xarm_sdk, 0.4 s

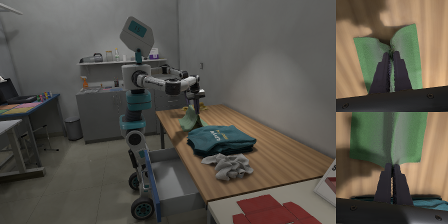R 449 -271 945, 13 10 -99, 99 -12 12, 5. L 475 -7 944, 11 -13 -99, 99 -10 12, 8. Base. Camera -79 -1556 1381, 22 93 -29, 97 -24 -5
right.set_servo_cartesian([449.4, -270.7, 945.1, 173.1, -6.5, 84.0])
right.set_gripper_position(30)
left.set_servo_cartesian([475.3, -7.5, 944.4, 173.0, 6.6, 83.4])
left.set_gripper_position(52)
base.move(0.0, 0.0, 0.0)

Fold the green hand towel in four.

right.set_servo_cartesian([444.7, -272.3, 995.4, 169.7, -7.5, 77.5])
right.set_gripper_position(0)
left.set_servo_cartesian([493.5, -13.4, 994.0, 169.8, 10.6, 76.0])
left.set_gripper_position(43)
